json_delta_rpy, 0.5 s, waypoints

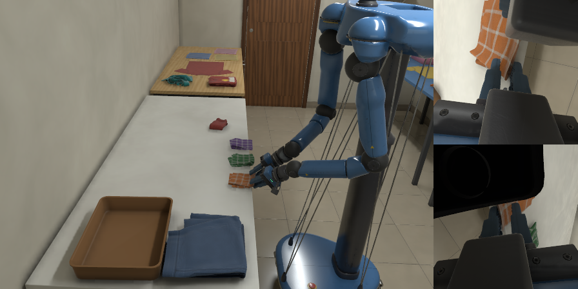R 407 -27 20, 77 -1 -64, 64 -1 77, 18. L 408 58 25, 71 -38 -60, -65 0 -76, 18. Base. Camera 539 1493 950, 3 -89 -45, -100 -4 2

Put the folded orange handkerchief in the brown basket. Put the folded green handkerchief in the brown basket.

{"right": {"position": {"x": -12.3, "y": 0.3, "z": 3.1}, "rotation": {"roll": 0.1, "pitch": 0.5, "yaw": -0.1}, "grip": 0.24}, "left": {"position": {"x": -9.8, "y": 3.1, "z": 3.0}, "rotation": {"roll": 0.3, "pitch": 0.2, "yaw": 0.0}, "grip": 0.24}, "base": {"forward": -0.1, "left": 0.4, "turn_left": 0.0}}
